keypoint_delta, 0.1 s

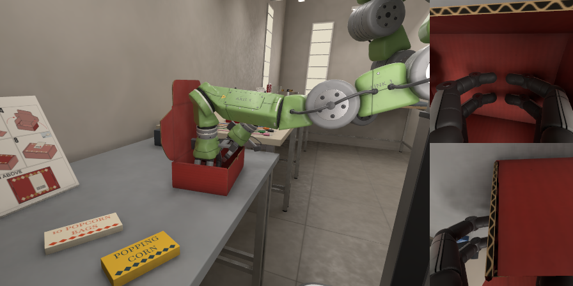R 24 273 841, -59 79 19, -30 0 -95, 22, tips 18 -19 131, 18 19 130, -18 19 130, -18 -19 131. L -12 300 690, 5 99 16, -31 16 -94, 12, tips 18 13 128, 18 -15 130, -18 -15 131, -18 14 128. Base. Camera 300, 1 25 97, 100 -2 0

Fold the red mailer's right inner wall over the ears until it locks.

R487471504526521485529520494t500500500i500500499m500500499r500500500 L502477503498500489501500498t500502502i500500500m500500500r500502502 B500500500
